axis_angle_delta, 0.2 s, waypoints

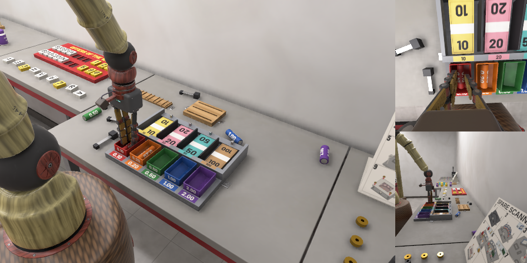R 301 224 45, 0 0 -100, 42 -91 0, 22. Base. Camera 93 -507 630, 43 68 -60, 86 -51 4

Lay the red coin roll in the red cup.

position: -0.1 0.5 3.3; rotation: 0.85 -0.53 0.00 0.4; gripper: 3.2
base: 0.0 0.0 0.0
